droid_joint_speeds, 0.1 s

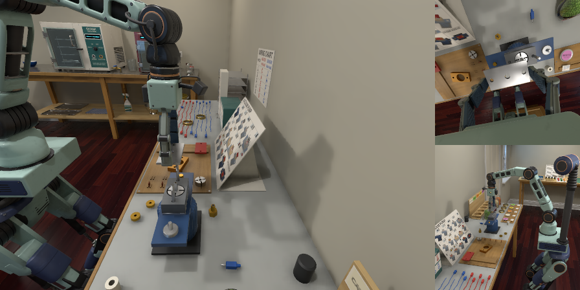R joints 12 25 -4 82 2 74 -16, 538 -132 252, -1 0 -100, 0 -100 0, 105. Torso joints 336. Base. Camera 631 -600 514, 6 88 -47, 100 -5 3

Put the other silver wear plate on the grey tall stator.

[0.18, 0.23, -0.04, -0.24, 0.03, 0.01, -0.22, 0.28, 0.000, 0.000, 0.000, 0.00]
